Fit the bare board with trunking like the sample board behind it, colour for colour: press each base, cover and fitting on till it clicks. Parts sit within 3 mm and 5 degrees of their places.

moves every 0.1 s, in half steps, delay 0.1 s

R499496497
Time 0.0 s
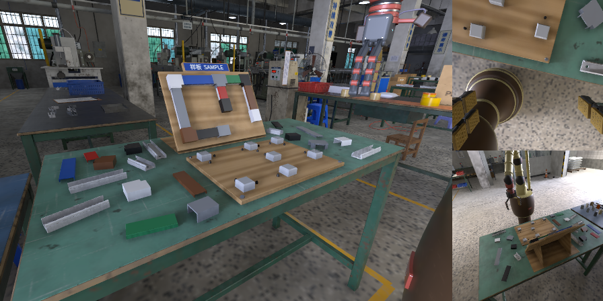C521 R590518404500600500566500575132e597380325

B502497500
R502498496 B507489500
B514479500
B521470500
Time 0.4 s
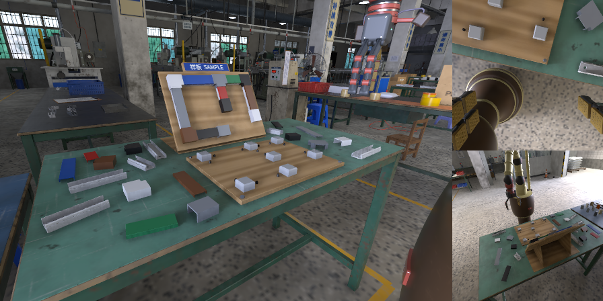C521 R591518406500600500566500575132e597380327

B527461500
B532454500
B535449500
B537447500
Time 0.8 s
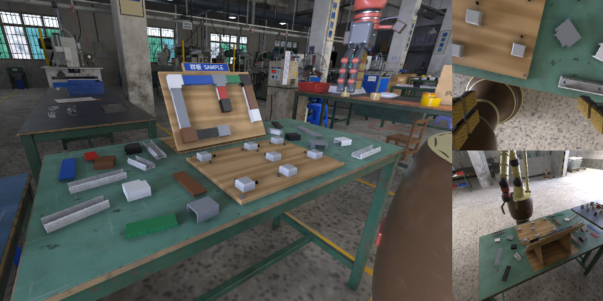C521 R593518428500600500566500575132e599380347

B536447500
B535449500
B532453500
B527460500
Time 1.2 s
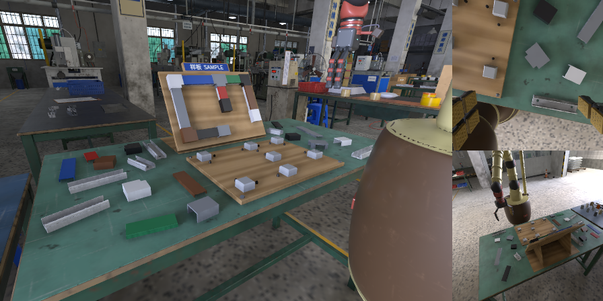C521 R596518455500600499566500575132e602380373

B521469500
B515479500
B508489500
hold
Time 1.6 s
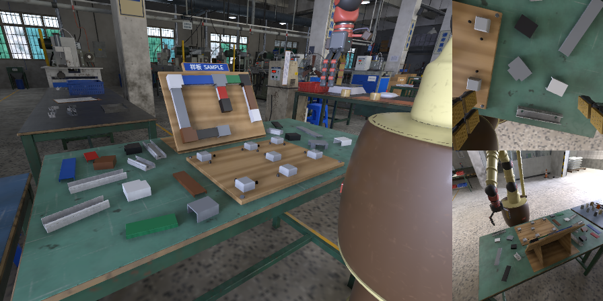C521 R598518469500600499566501575132e604380389

hold
hold
hold
hold
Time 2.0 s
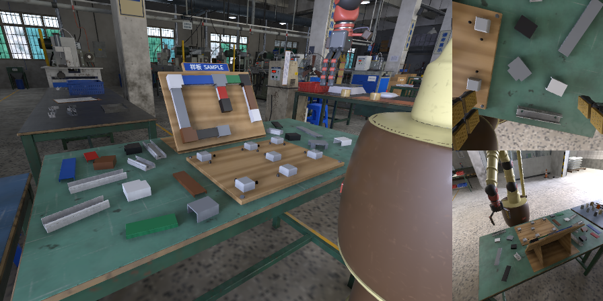C521 R598518469500600500566500575132e604380390

R500498500
hold
hold
hold
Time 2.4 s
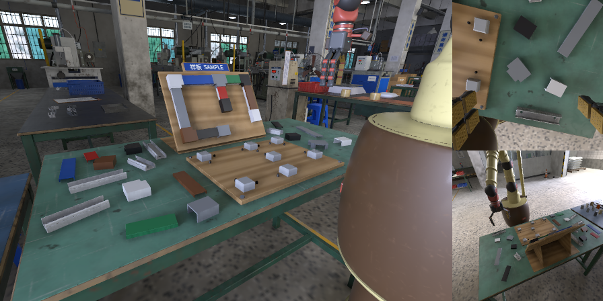C521 R598518470500600499566500575132e604380391

hold
R504500495500496500460
R511504492500490500460
R525516485500476500460
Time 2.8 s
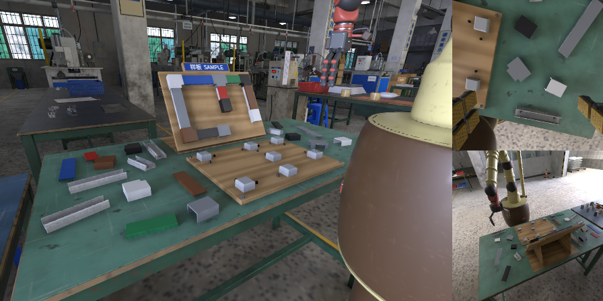C521 R598519469500600499564500577132e604380391

R539530479500460500500
R551550471502448501460
R557566469502442501460
R560584467501440498460
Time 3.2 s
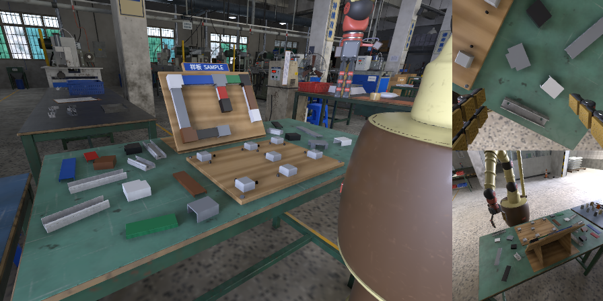C521 R607527465499600499537501593109e607382392

R559594468501440498460
R560596467501440498460
R560590467501438498465
R559576464503438499500
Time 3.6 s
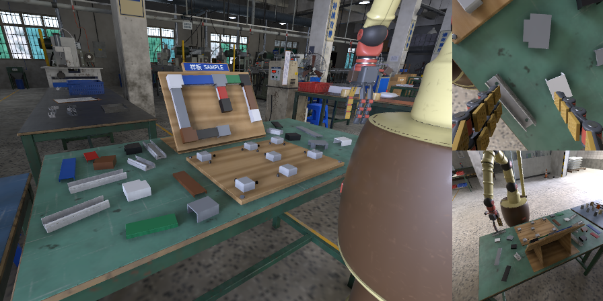C521 R620548459499600499492501600072e613389402

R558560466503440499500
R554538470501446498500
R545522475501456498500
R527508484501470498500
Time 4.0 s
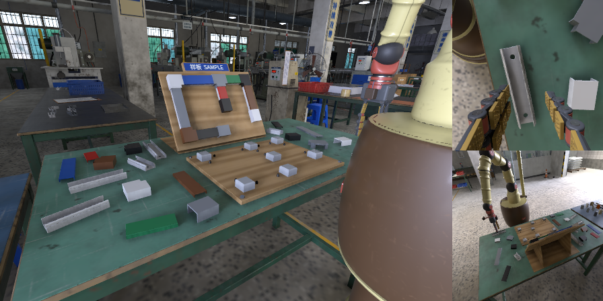C521 R632560452499600499452500588051e621396408

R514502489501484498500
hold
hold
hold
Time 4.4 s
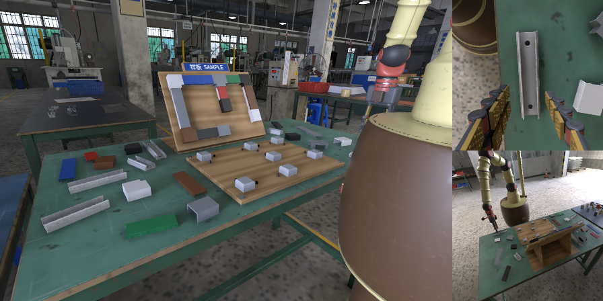C521 R634561451500600500443500582051e623396408

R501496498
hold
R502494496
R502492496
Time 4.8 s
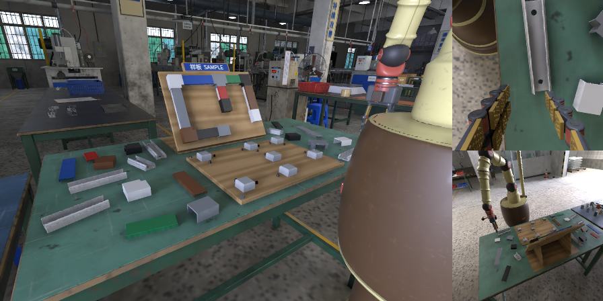C521 R634561451500600500443500582051e623396408

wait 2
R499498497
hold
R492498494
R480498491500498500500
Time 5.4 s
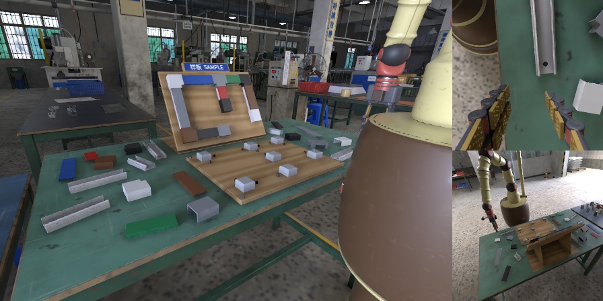C521 R634560451500600500443500582051e623396408

R450500483500496500500
R422504474500496500500
R406506469500494500500
R407504471502494501500
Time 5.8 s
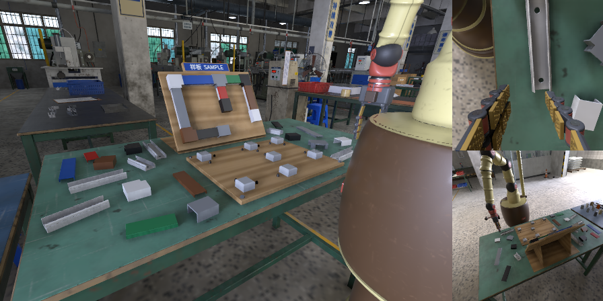C521 R625561448500600499442501581051e617395408

R433502477
R465500485
R488498492
hold
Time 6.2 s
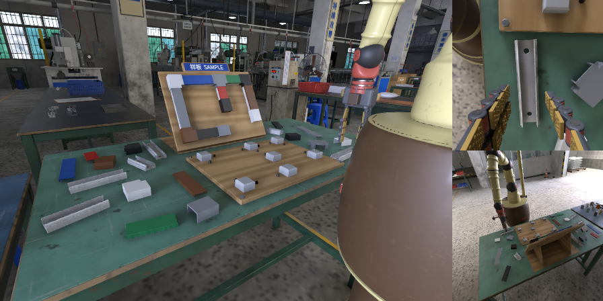C521 R610562443501600500439500580051e609395407

hold
R500510500500498500500
R500522500
R500534500
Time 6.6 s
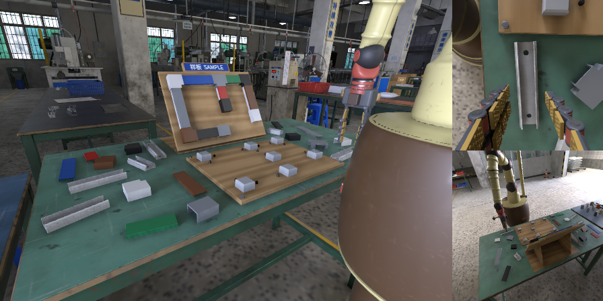C521 R610563443500600500439500579051e609396407

R500538500
R500532496
R500520496
hold
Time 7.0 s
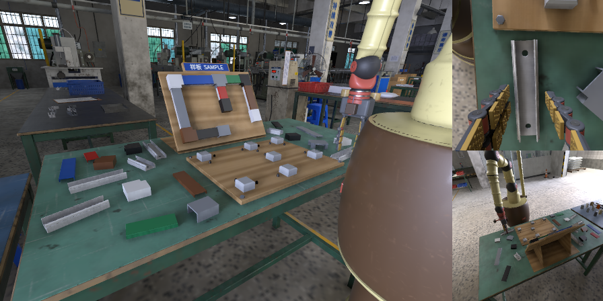C521 R610571444500600500439501579051e609402414

R501500498
R501498498
R501498498500500500460
R499496497500500500460
R499496497500500500460
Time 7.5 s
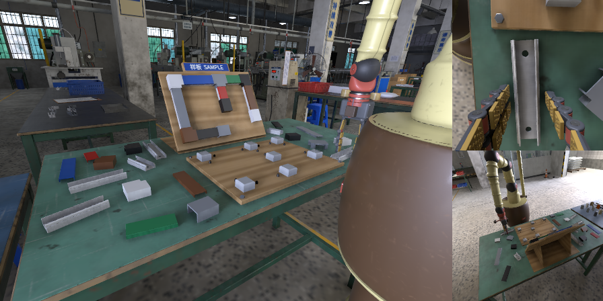C521 R610573444500600500439500579051e609403415

hold
hold
R501498498500500500460
R501498498500500500460
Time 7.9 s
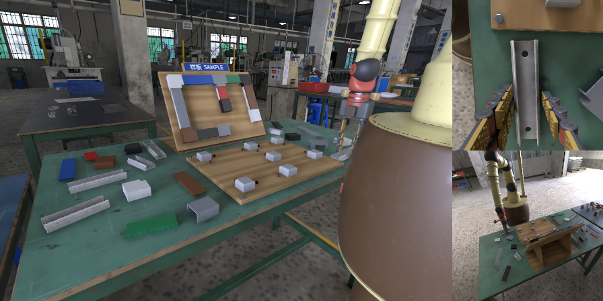C521 R610572444500600500439500579037e609403415

hold
hold
hold
hold
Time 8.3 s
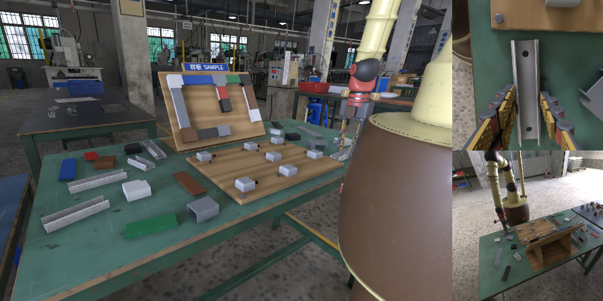C521 R610572444500600500439500579035e609403415

hold
R501484498
R499466497
R493438497
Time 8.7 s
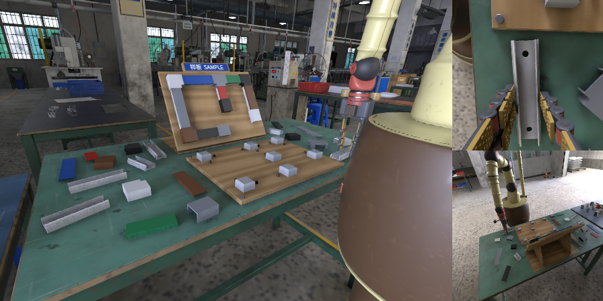C521 R610571444500600500439500579034e609402414

R478422494
R447434495500502500500
R415460493
R389482491499502502500
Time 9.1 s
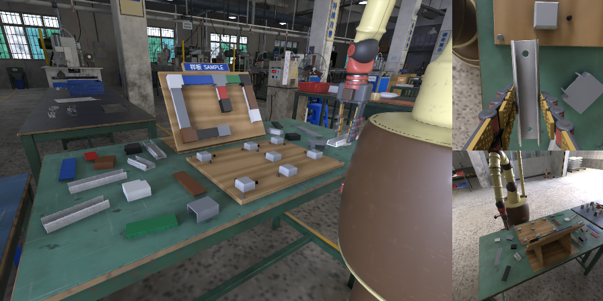C521 R602558443501600501440500580034e605392403

R374494491
R368498488499502502500
R368496488
R368496488500502504500
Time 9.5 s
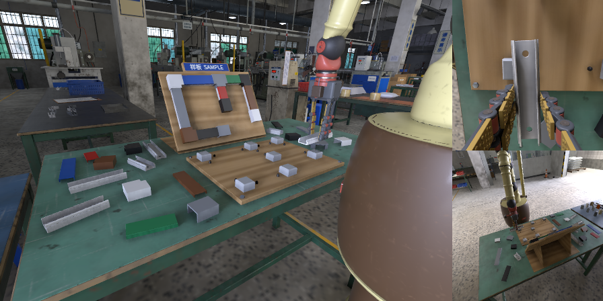C521 R576557442502600500441501581034e591392401

R368496488500504504500
R369498486
R366498489500502504500
R367500490498502504500
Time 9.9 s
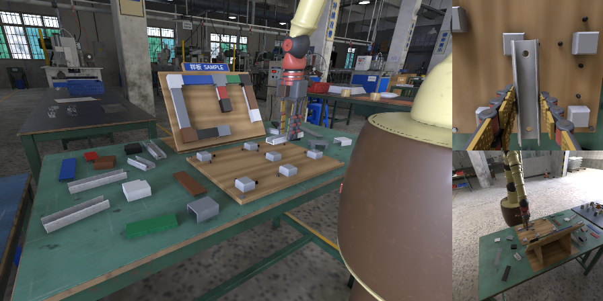C521 R548556440502600501442501582034e576394399

R367502490498502504500
R368506488498502504500
R372510490501504503500
R385512490
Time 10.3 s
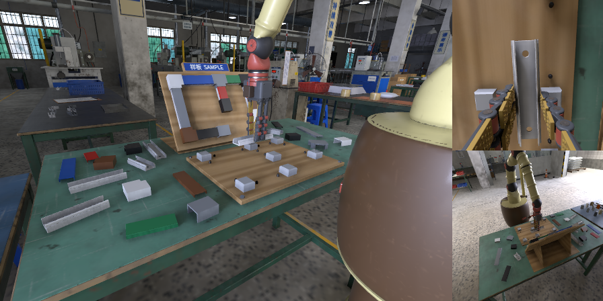C521 R520558438502600500444501583034e561399398

R404512492
R436508494
R469504496498502504500
R492500498
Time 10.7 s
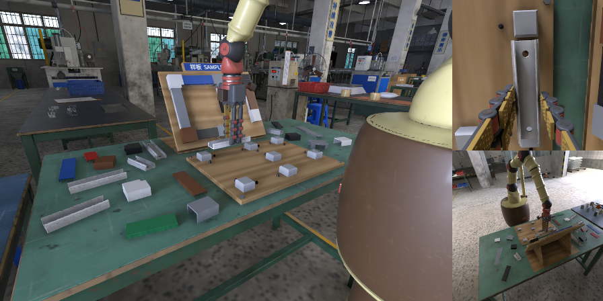C521 R502561437502600501445500583034e550406397

hold
R502496501
hold
hold
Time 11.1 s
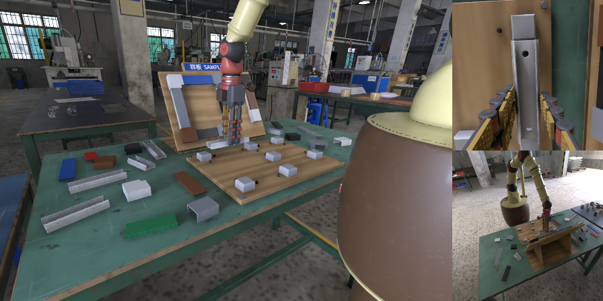C521 R501560437500600500445500584034e549406397

hold
R504498502
R505498503
hold
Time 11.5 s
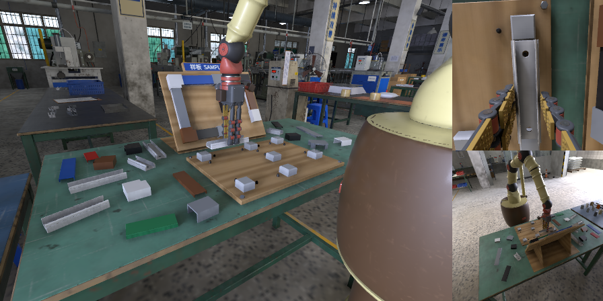C521 R501561437501600500445500584034e549406397

hold
hold
R505502498
R505510498500498500500
R505520498
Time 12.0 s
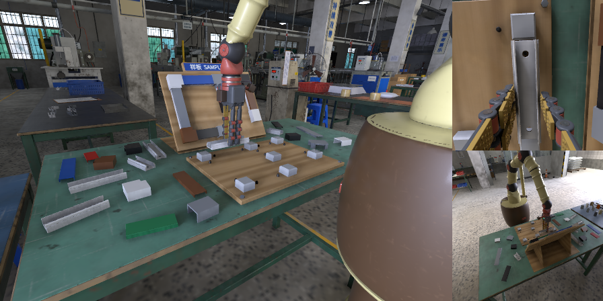C521 R502562437501600500445500584034e549406398

R504524500
R504526500
R502524501
R502518501
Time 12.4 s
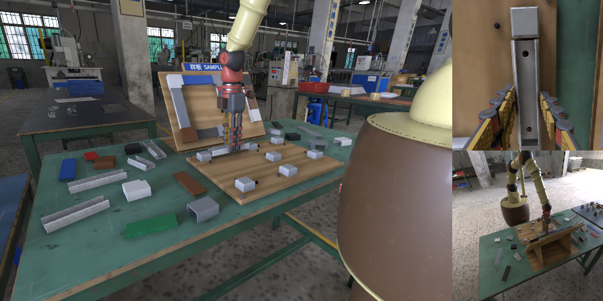C521 R502567437501600500444501583034e547410399

R503514499
R504512500
R505518498
R505520498
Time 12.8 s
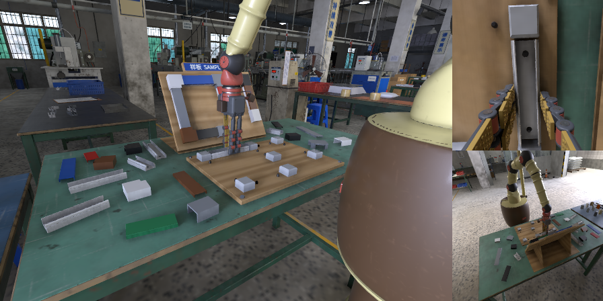C521 R502569437500600500444500583034e546412401

R505522498
hold
hold
R504510500
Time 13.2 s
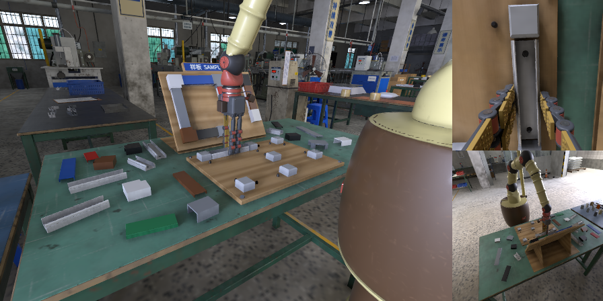C521 R502569437500600500444500583034e545413401

R503502499500500500517
R503500499
hold
hold
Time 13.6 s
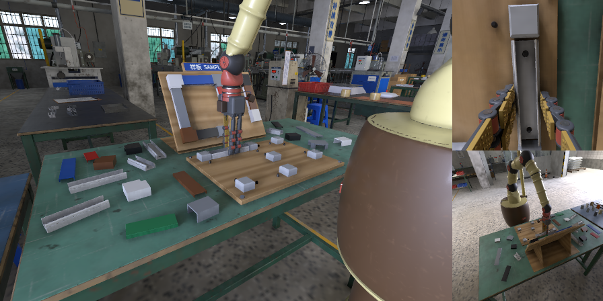C521 R502569437500600500444500583034e546412401

hold
hold
hold
hold
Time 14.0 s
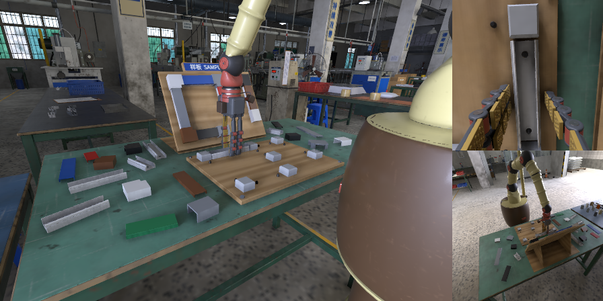C521 R502570437501600500444500583052e546412401

hold
hold
R502482501
R500464500500502500500
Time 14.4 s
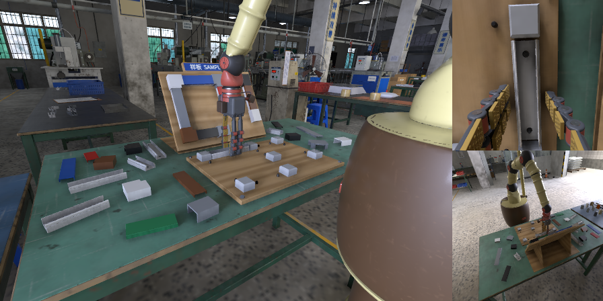C521 R502570437501600500444500583052e546412400

R493444497502506501500
R477436491502512501500
R449452482500526500500
R422478474498540499500
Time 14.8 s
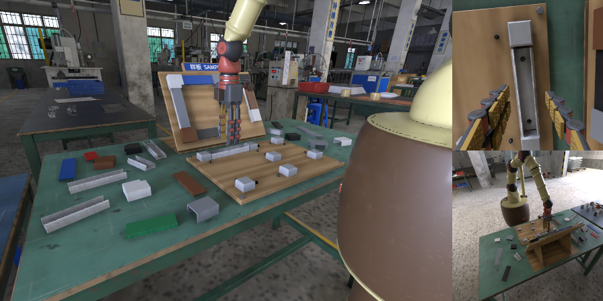C521 R498558435500600501450499587052e549406396

R400496468498548499500
R390498465499552502500
R389496463499554502500
R392496462499556502500
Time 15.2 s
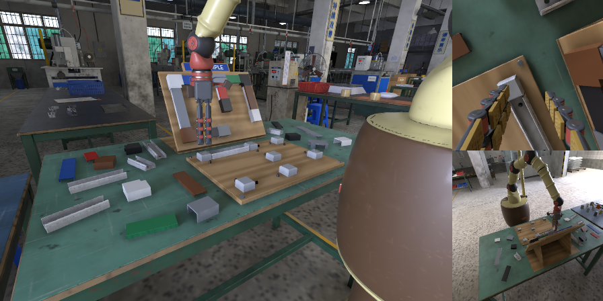C521 R476558429501600500485500599052e539410392

R391498464499556502500
R391502464501554503500
R391508464501554503500
R393512465499554502500
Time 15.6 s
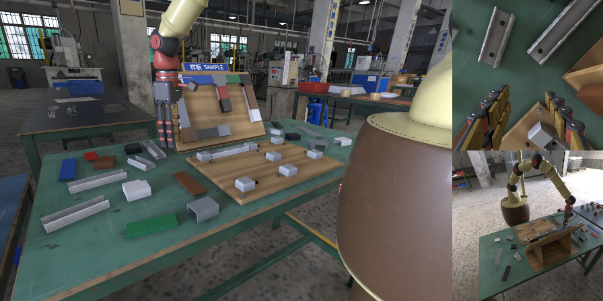C521 R452558421501600501525499597052e527419388

R405516468498548504500
R420516473500540504500
R450510483501528503500
R477502493501514503500
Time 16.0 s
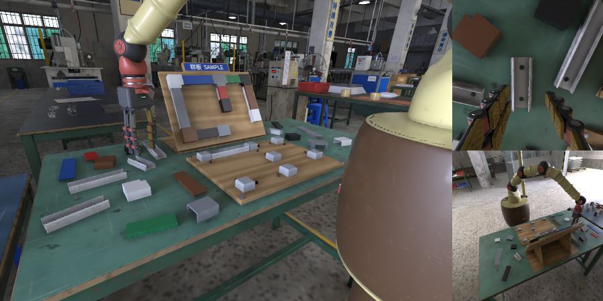C521 R432562414501600500556499583052e515432384

R495496497
hold
R503496499499500502500
R502498501
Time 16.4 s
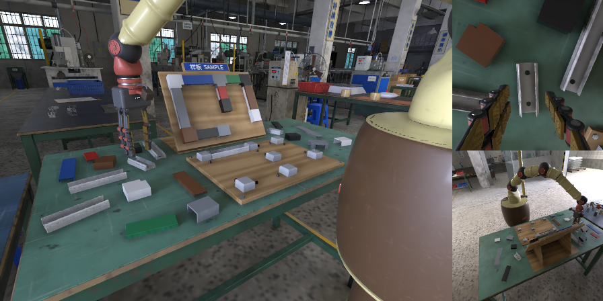C521 R430562414500600501559499581052e514435383

R502500501
R504508502
R505520503
R505534503
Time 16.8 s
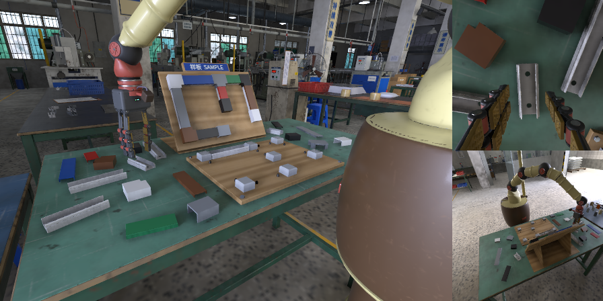C521 R430564414500600500559500581052e513436384

R504540500
R503532499
R502518501
R504506500
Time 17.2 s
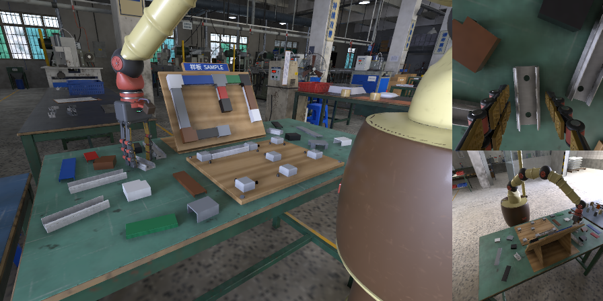C521 R430572414500600500559500581052e512441385

R504498500
hold
R502496501500500500460
R503496499500500500460
